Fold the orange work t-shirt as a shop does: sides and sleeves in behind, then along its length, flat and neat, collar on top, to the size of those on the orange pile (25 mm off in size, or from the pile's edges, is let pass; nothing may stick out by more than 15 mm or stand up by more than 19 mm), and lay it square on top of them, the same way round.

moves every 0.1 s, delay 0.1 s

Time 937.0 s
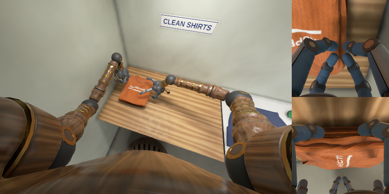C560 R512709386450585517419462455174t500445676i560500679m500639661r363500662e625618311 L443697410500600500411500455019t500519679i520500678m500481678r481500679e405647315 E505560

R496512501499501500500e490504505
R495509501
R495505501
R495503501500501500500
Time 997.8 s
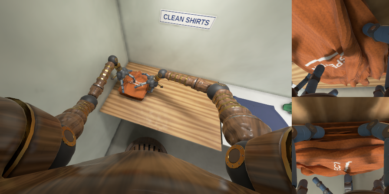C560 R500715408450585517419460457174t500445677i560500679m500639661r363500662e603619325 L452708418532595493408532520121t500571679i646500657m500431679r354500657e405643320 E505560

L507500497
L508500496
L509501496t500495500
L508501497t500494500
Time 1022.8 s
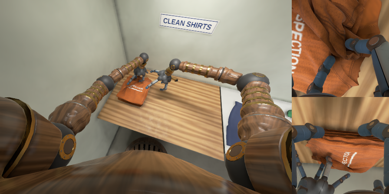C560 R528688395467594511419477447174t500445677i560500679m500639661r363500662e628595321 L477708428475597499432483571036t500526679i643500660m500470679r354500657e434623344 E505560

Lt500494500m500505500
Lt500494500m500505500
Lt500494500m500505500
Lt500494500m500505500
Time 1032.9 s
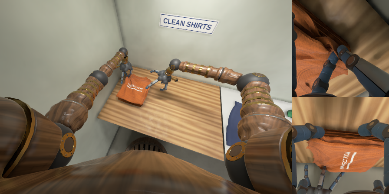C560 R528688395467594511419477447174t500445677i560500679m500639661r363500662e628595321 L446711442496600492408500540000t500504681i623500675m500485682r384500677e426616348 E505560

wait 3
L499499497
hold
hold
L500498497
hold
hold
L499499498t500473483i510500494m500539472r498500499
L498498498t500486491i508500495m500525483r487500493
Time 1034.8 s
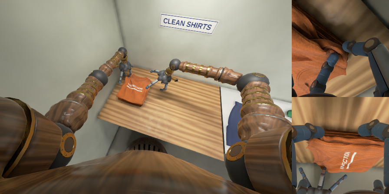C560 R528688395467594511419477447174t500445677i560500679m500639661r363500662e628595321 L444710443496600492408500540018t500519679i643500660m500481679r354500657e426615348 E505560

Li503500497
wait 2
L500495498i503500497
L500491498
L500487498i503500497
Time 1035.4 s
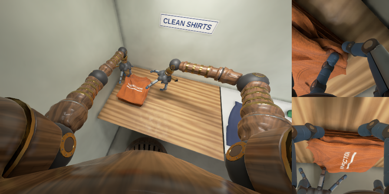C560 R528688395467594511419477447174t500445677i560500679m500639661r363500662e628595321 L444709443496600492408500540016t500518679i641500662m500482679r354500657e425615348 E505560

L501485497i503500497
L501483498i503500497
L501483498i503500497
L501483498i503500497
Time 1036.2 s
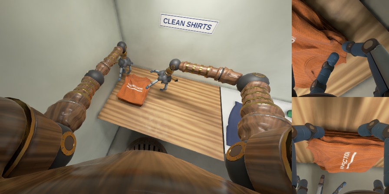C560 R528688395467594511419477447174t500445677i560500679m500639661r363500662e628595321 L445697443496600492408499540016t500518679i637500665m500482679r354500657e420614347 E505560

L500497498
Li505500496
Li505500496
L500499498500499500500i505500496e504492504
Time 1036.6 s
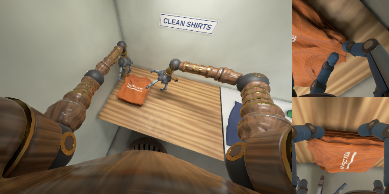C560 R528689395467594511419477447174t500445677i560500679m500639661r363500662e628595321 L445696443496600492408500540016t500518679i641500662m500482679r354500657e420614347 E505560

L500498495501497500500i504500496
L499495491501495499500
L500494487502493499500i503500497
L500493485502490499500i503500497
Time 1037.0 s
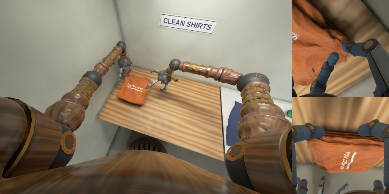C560 R528688395467594511419477447174t500445677i560500679m500639661r363500662e628595321 L445695441497600493406500534016t500518679i642500661m500482679r354500657e416615346 E505560

L500492483503489499500
L500492482503488499500
L501493483502489499500i503500497
L501493485502490499500
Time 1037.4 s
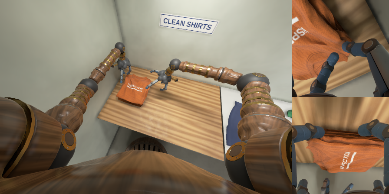C560 R528688395467594511419477447174t500445677i560500679m500639661r363500662e628595321 L446692434499600498402499517016t500518679i642500661m500482679r354500657e408624339 E505560

L501494487501491499500i503500497
L500496490501494500500i503500497
L500497495500497500500i503500497
Li503500497
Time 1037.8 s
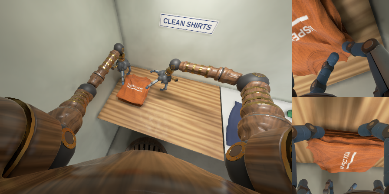C560 R528688395467594511419477447174t500445677i560500679m500639661r363500662e628595321 L446690430500600501400500506016t500518679i640500663m500482679r354500657e405629333 E505560

Li503500497
Li503500497
Li504500496
hold
Li506500495
L501499499
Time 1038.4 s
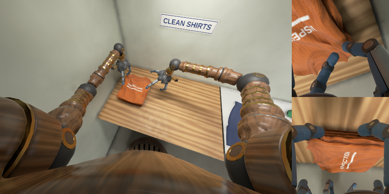C560 R528688395467594511419477447174t500445677i560500679m500639661r363500662e628595321 L446690430500600500400500506016t500518679i637500665m500482679r354500657e405629333 E505560

hold
Li505500496
Li505500496
Li505500496
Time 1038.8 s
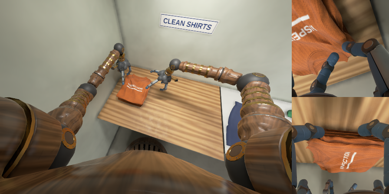C560 R528688395467594511419477447174t500445677i560500679m500639661r363500662e628595321 L446690430500600500400500506016t500518679i641500662m500482679r354500657e405629334 E505560

L500499499i504500496
Li503500497e511504501
Le517509499
Le517509499
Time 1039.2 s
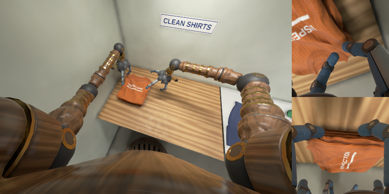C560 R528688395467594511419477447174t500445677i560500679m500639661r363500662e628595321 L446690430500600500400500506016t500518679i645500658m500482679r354500657e407630333 E505560

Le515507499
hold
hold
hold
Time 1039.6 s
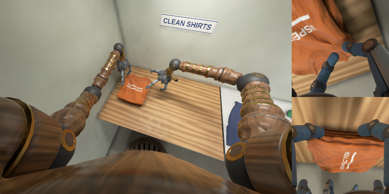C560 R528688395467594511419477447174t500445677i560500679m500639661r363500662e628595321 L446690430500600500400500506016t500518679i646500658m500482679r354500657e412634332 E505560

L499500497501498500500t500503500m500496500
L499500494500496500500t500509500m500491500
L499500492500494500500t500514500m500486500
L499500491500492500500t500516500m500483500
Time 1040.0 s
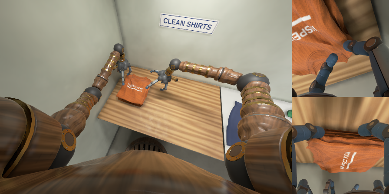C560 R528688395467594511419477447174t500445677i560500679m500639661r363500662e628595321 L446690429500600500400500502028t500524679i646500658m500477679r354500657e411635331 E505560

L498501488500491500500t500517500m500482500
L498502487500490501500t500512500m500486500
L498502488500490501500t500507500
L498502487500490500500
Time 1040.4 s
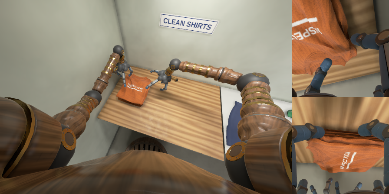C560 R528688395467594511419477447174t500445677i560500679m500639661r363500662e628595321 L445691424500600501401500487066t500543679i646500658m500458678r354500657e411639327 E505560

L498501487500489500500
L499501487500490500500
L499501489500491500500
L498501490499492500500
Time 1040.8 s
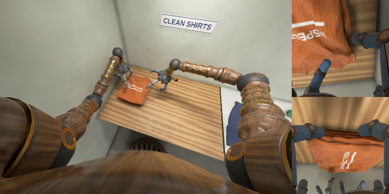C560 R528688395467594511419477447174t500445677i560500679m500639661r363500662e628595321 L445692419500600501404500472069t500545679i646500658m500456678r354500657e412644322 E505560

L498500492500494500500
L499500494500496500500
L500501496
L500499498500499500500
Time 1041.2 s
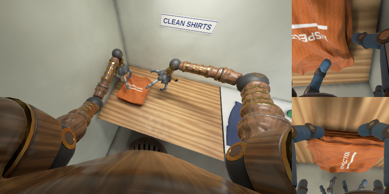C560 R528688395467594511419477447174t500445677i560500679m500639661r363500662e628595321 L444693417500600501407500464069t500545679i646500658m500456678r354500657e412646319 E505560

hold
L500499499
L500499498
L501500495500499500500
L503500490500498500500
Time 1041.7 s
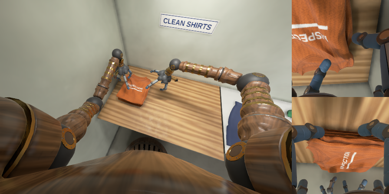C560 R528688395467594511419477447174t500445677i560500679m500639661r363500662e628595321 L444693416500600501407500463069t500545679i646500658m500456678r354500657e412647319 E505560

L505500486500498500500
L505501483500497500500
L506502482500496500500
L506501482500497500500
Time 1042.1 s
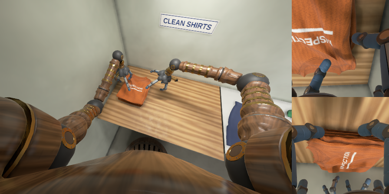C560 R528688395467594511419477447174t500445677i560500679m500639661r363500662e628595321 L446693411500600501409500459069t500545679i646500658m500456678r354500657e413650315 E505560

L505501485499497500500
L503501489499498500500
L501500494500499500500
hold
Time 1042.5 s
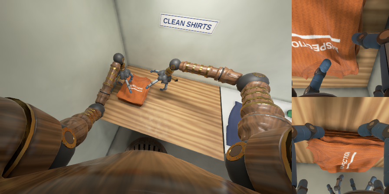C560 R528688395467594511419477447174t500445677i560500679m500639661r363500662e628595321 L448694405500600501410500455069t500545679i646500658m500456678r354500657e415654310 E505560

hold
R499500503499502501500t500469502i535500502m500470516r491500495 L501499501
R497501507497503501500t500474502i586500479m500462517 L501499504
R496502511495504501500t500485501i578500477m500463514r495500497 L501499506
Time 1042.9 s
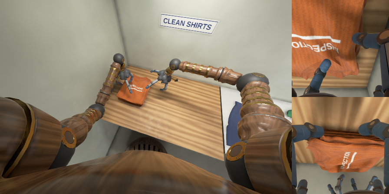C560 R528688396467594511418477448176t500437678i568500681m500632666r359500660e627595322 L448694405500600501411500455069t500545679i646500658m500456678r354500657e415654310 E505560

R495502514494506502500t500498500m500477505 L501499508
R495503516493507503500t500498500m500484501 L502498509
R495503518493508503500t500495500m500488500 L502498510
R494503521493509502500t500483500m500488500e475505514 L502498511
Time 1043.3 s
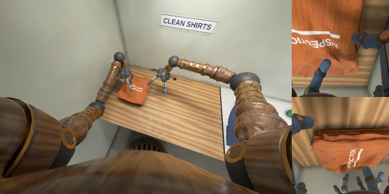C560 R526690402464593504415469457153t500420679i645500658m500593679r354500657e621598325 L449694409500600500411500455069t500545679i646500658m500456678r354500657e415652313 E505560

R494503522492509502500t500485500m500487500e471505516 L502498512
R493504522492509503500m500488500e470506515 L502498512
R494504521492509503500m500488500e470506514 L502498512
R494503521493509503500m500488500e468506514 L502497511
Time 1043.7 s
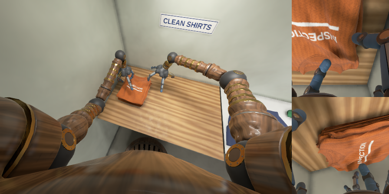C560 R523692411461592497412461474154t500404679i646500658m500577679r354500657e611600331 L450694414500600500411500455069t500545679i646500658m500456678r354500657e416648318 E505560

R495503519493508503500m500488500e467505513 L502498509
R495502516494507503500m500488500 L502498509
R496502514495506502500m500488500 L502498508
R496502512496506501500m500488500 L501498506
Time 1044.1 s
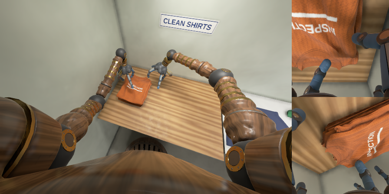C560 R521694420455589492411455489140t500403679i646500658m500563679r354500657e599602336 L451693419500600500411500455069t500545679i646500658m500456678r354500657e416645322 E505560

R497501508497504501500m500488500 L501498504
R499500503m500488500
R501499500500501500500m500488500 L500499499
Rm500488500
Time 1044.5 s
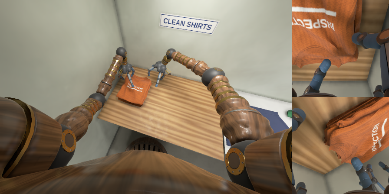C560 R520695424453588490412453497126t500403679i646500658m500548679r354500657e591603338 L451693421500600500411500455069t500545679i646500658m500456678r354500657e417643324 E505560

Rm500488500
Rm500488500
Rt500519500i499500501m500493497r501500502
Rt500513500i500500499m500498500r499500500
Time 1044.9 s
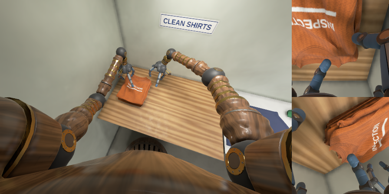C560 R520695425453588490412453498112t500403679i646500658m500534679r354500657e591603338 L451693422500600501411500455069t500545679i646500658m500456678r354500657e417643324 E505560

Rt500513499m500498500
Rt500510499i501500499
Rt500514500
Rt500513500
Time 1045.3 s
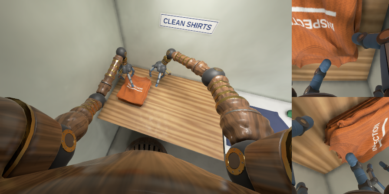C560 R520695425453588490412453498089t500422679i646500657m500530678r354500658e591603338 L451693422500600501411500455069t500545679i646500658m500456678r354500657e417643324 E505560

Rt500512500
Rt500512500
Rt500512500
Rt500512500
